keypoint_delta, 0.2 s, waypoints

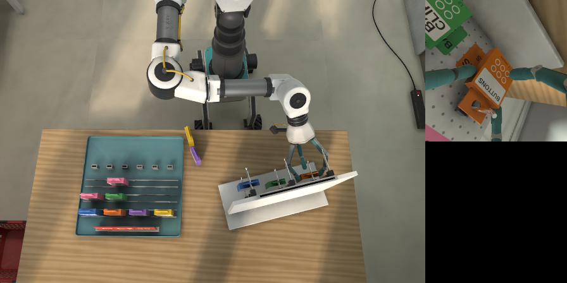R 313 1032 215, 29 75 -60, 80 15 58, 55, tips 0 -37 199, 23 13 198, -33 20 200. Base. Camera 1139, 0 95 30, 100 0 0

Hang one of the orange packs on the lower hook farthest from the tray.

R499501501513502508488498491t500506499i500500500m508491498 B500500500
